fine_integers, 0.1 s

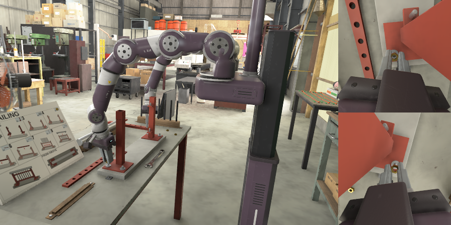R 479 -270 80, -10 26 -96, 93 38 0, 16. L 484 202 60, -7 -27 -96, -96 28 -1, 16. Base. Camera -32 1077 527, 27 -93 -24, -96 -29 5
47872,-27014,7984,-16155,-24064,-2357,1606,48382,20219,6045,17444,-23262,2589,1607,0,0,0

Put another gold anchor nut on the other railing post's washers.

47872,-27013,7989,-16156,-24063,-2355,36,48346,20192,5614,17451,-23268,2594,24,4,-2,0
